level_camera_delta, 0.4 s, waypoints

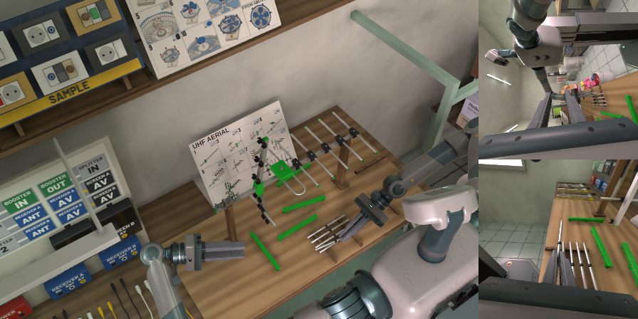R 282 1593 938, -70 57 -44, -48 8 87, 7. L -79 1303 735, 98 14 11, -13 99 -8, 34. Base. Camera 1666, -5 77 64, 100 6 0

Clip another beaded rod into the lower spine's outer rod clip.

R377503503481552501493 L499500500 B500500500
